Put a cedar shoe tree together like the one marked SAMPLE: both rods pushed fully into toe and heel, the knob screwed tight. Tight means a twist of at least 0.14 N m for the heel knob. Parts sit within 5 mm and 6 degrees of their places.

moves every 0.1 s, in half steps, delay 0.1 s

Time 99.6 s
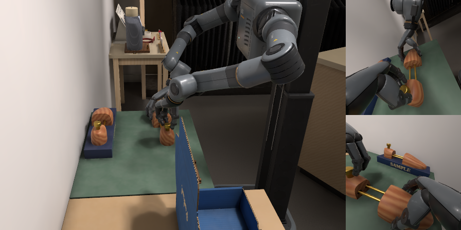C528 R489672567508591459401501484076t517501624i528593625m506594625r483592621e528596673 L496657525501600500561500421029t519476623i526430625m506431624r487459560e572572454

Ri503481501m499489500r495496500 Lm500499500r500500504
Ri503481500m499489499r495496500 Lt499498500i500503500m500502500r500500503
Ri503480500m499489499r495495500 L500500500500502500500t499493500i499508500m500507500
Ri503480500m499489499r495495501 L502500499t499494500i499506500m500505500
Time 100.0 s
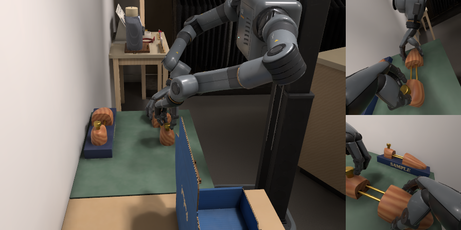C528 R489672567508591459401501484076t517501624i528593625m506594625r483593621e528596673 L496657525500600500562500422030t517476623i526430625m506430624r487460566e572572454

Ri503481500m499489499r495495501 Lt500492499i500504499m500503499r500500499
Ri503481500m499489499r495495501 Lt502483495i500507497m500506497r500500497
Ri503481500m499489499r495496500 Lt504472489i499513495m500512494
Ri503481501m499489500r495496500 L500500500500502500500t504472488i499514495m500513494r500500497
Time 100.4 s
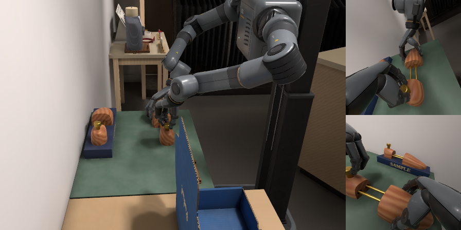C528 R489672567508591459401501484076t517501624i528593625m506594625r483593621e528596673 L496657525500600500562500421018t517471623i525436624m506435624r487460565e573572454

Ri503481501m499489500r495496500 L498500501500516500500t504471488i499516495m500515494r500500497
Ri503481500m499489499r495495500 L496500501500534500500t503472489r500500497
Ri503480500m499488499r495495500 L498502501500544500500r500500497
Ri503480500m499488499r495495500 L499502502500548500500r500500497
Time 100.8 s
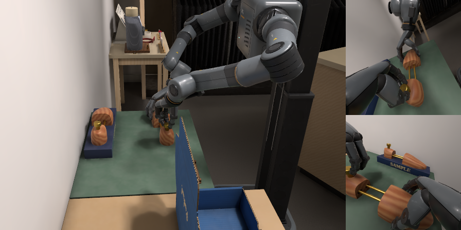C528 R489672567508591459401501484076t517501624i528594625m506594625r483593621e528596673 L496657524500600500552500414016t518469623i525436624m506437624r487460562e570570454

Ri503481500m499489499r495495501 L501502502501548498500
Ri503481500m499489499r495495501 L501500502501546498500t498472488i499516494m500512494r500499498
Ri503481501m499489500r495495500 L501500502501532498500
Ri503481501m499489500r495496500
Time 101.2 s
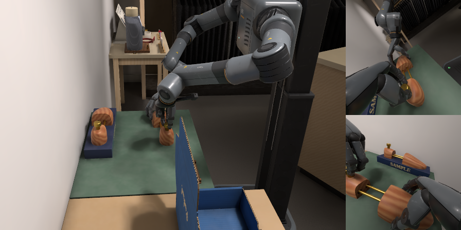C528 R489672567508591459401501484076t517501624i528593625m506594624r483592621e528596673 L495657524500600500520500402015t524468623i525436624m506439623r487459558e564572456

Ri503481501m499489500r495496500 L503502503t493473489i499518494m500511495r500499499
Ri503481500m499489499r495495500 L503502503500502500500
Ri503481500m499489499r495495501 Lt492473489r500499499
Ri503481500m499489499r495495501 Lt495478491i499514495m500509495
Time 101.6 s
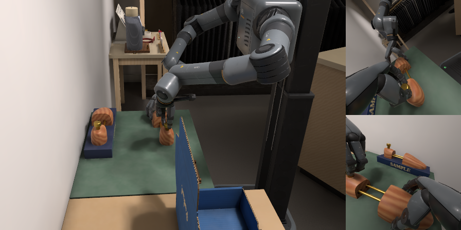C528 R489672567508591459401501484076t517501624i528593625m506594625r483593621e528596673 L495657524500600500515500401014t524468623i525435625m506439624r487458557e564573456

Ri503481500m499489499r495495500 Lt497491498i500506499m500503499
Ri503481500m499489499r495496500 Lt500501500i500499500m500499500r500501501
Ri503481500m499489499r495496500 Li500499500
Ri503481501m499489500r495495500 Lt499501500i500498500m500498500
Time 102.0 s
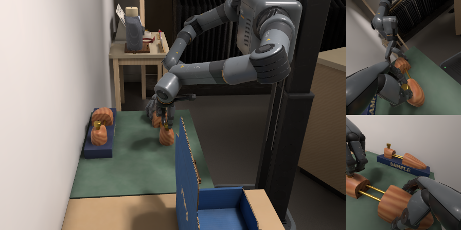C528 R489672567508591459401501484076t517501624i528593625m506594625r483592621e528596673 L496657525500600500515500401018t525470623i525434625m506438624r487458557e564573456

Ri503481501m499489500r495495500 L500496500t499501500i500497500m500498500
Ri503481500m499489499r495495501 L500490500t499504500i501495500m500494500
Ri503481500m499489499r495495501 L500474500t496511500i501490500m500487500r500501504
Ri503481500m499489499r495495501 L500460500t494513500i501492500r500501505
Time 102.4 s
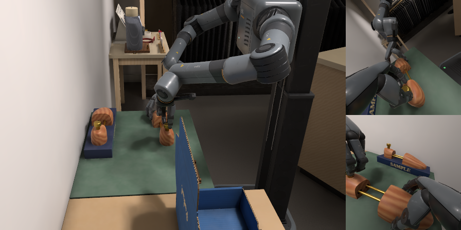C528 R489672567508591459401501484076t517501624i528593625m506594625r483592621e528596673 L496656525500600500514500401026t524474623i526430625m506433624r487458558e564572456

Ri503481500m499489499r495496500 L500452500t495508500r500501506
Ri503481500m499489499r495496500 L500452500t497502500i500499500r500500505
Ri503481500m499489499r495496500 L501466498t498499500
Ri503481501m499489500r495495500 Lr500500502
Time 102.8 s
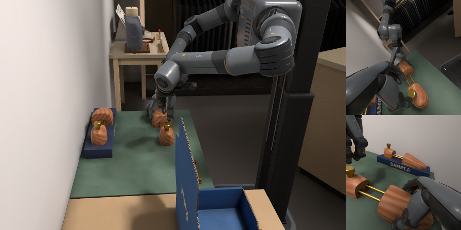C528 R489672567508591459401501484076t517501624i528593625m506594624r483593621e528596673 L496646525500600500514500401044t518483623i526423625m506423624r487460565e565567455

Ri503481501m499489500r495495500 L498498499
Ri503481501m499489500r495495500
Rt502534497i503480500m499489499r495495501 L500500500
Ri503480500m499489499r495495501
Ri503481500m499489499r495495501
R502500499500504500500i504481500m499489499r495496500 L500500500
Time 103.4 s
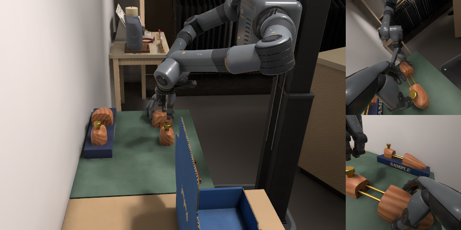C528 R489672567508591459401501484076t517501624i528593625m506594625r483592621e528596673 L496645525500600500514500401043t517483623i526424625m506423624r487460566e566566455

R506500500500506500500i504481500m499489499r495496500
R508500500500506500500i504481500m499489499r495496500
R508500500500506500500i504481501m499489500r495495500
R505500497i504481501m499489500r495495500
